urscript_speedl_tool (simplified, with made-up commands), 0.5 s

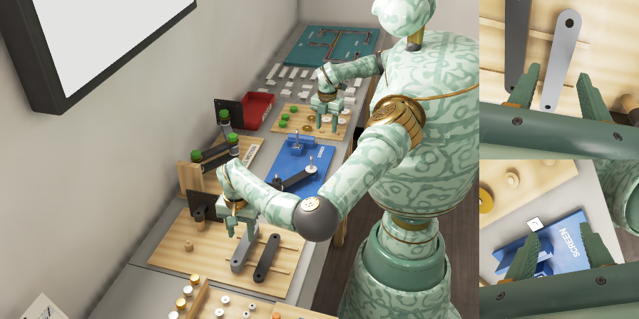R 243 940 1448, 0 100 -1, 82 -1 -58, 51. L -74 928 914, 0 100 0, -94 0 35, 48. Base. Camera 1018, -5 59 81, 100 8 0

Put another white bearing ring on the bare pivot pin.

right: speedl(in_tool([0.202, -0.086, 0.026, 0.01, 0.00, -0.34]), a=5)
right: rq_move(137)
left: speedl(in_tool([0.000, 0.000, 0.000, 0.00, 0.00, 0.00]), a=5)
left: rq_move(145)
set_base([0.000, 0.000, 0.000])
